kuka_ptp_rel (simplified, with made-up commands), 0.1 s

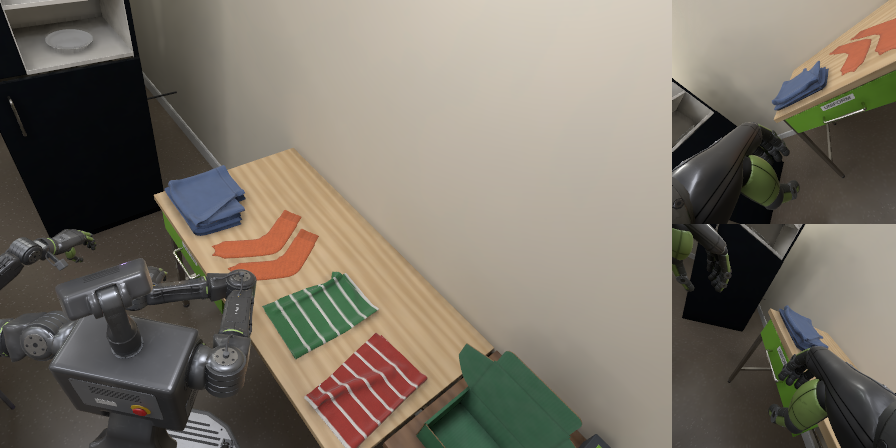R joints 75 -6 -89 115 26 -110 98, 357 143 921, 22 8 -97, 96 15 23, 37, tips 15 21 124, 21 73 125, 4 72 125, -12 73 121, -28 75 109. L joints -33 73 35 119 76 -44 0, 435 395 927, 27 -7 -96, -91 31 -28, 37, tips 15 -21 124, 21 -73 125, 4 -72 125, -13 -73 121, -28 -75 109. Torso joints 371. Base. Camera -447 -412 2217, 70 0 -72, 14 -98 14

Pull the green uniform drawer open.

R: PTP_REL {A1 0.10, A2 0.13, A3 0.09, A4 0.06, A5 0.11, A6 0.06, A7 -0.05}
R: GRIP(36.6)
L: PTP_REL {A1 0.11, A2 0.26, A3 -0.33, A4 0.03, A5 -0.22, A6 0.23, A7 0.38}
L: GRIP(39.3)
L: SET_thumb({thumb_x 0.1, thumb_y 2.1, thumb_z 0.0})
L: SET_index({index_x 0.1, index_y -1.8, index_z -0.2})
L: SET_middle({middle_x 0.0, middle_y -3.0, middle_z 0.0})
L: SET_ring({ring_x 0.0, ring_y -3.3, ring_z -0.3})
L: SET_little({little_x -0.2, little_y -1.8, little_z 0.1})
